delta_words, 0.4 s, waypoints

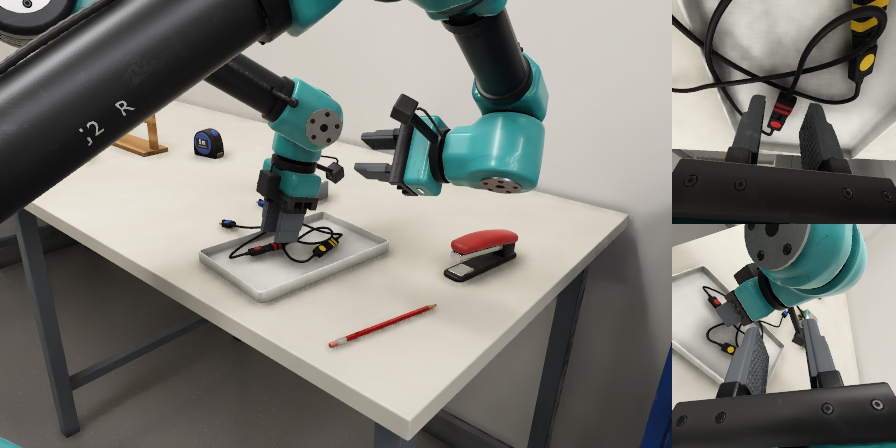R 54 228 763, -82 18 54, 21 -79 57, 34. L -82 370 824, -21 97 -9, 57 4 -82, 34. Camera 1214, 1 40 92, 100 -2 0

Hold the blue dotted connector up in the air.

R down 10 away 80 tipnear 29 cw 29 tipleft 9 L left 20 up 30 away 30 tipaway 10 ccw 37 tipright 2
